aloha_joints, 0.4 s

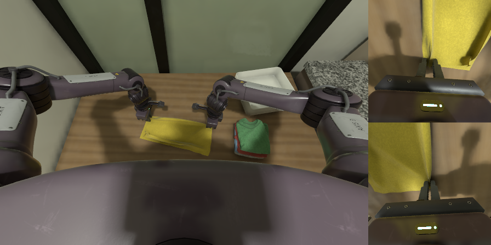R joints 61 31 -94 82 -68 -21 58, 445 -133 14, -1 0 -100, 98 -18 -1, 6. L joints 73 32 -111 77 -58 -8 35, 486 189 14, 0 0 -100, -98 18 0, 16. Torso joints 812. Base. Head 0 64. Camera 117 0 722, 43 0 -90, 0 -100 0
[1.280, 0.562, -1.933, 1.349, -1.013, -0.132, 0.620, 0.14, 1.072, 0.533, -1.641, 1.431, -1.186, -0.368, 1.019, 0.05, 0.812, 0.000, 0.000, 0.000, 0.002, 1.118]

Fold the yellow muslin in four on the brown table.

[1.275, 0.561, -1.936, 1.345, -1.006, -0.133, 0.616, 0.08, 1.067, 0.530, -1.644, 1.425, -1.181, -0.366, 1.015, 0.06, 0.811, 0.000, 0.000, 0.000, 0.002, 1.118]
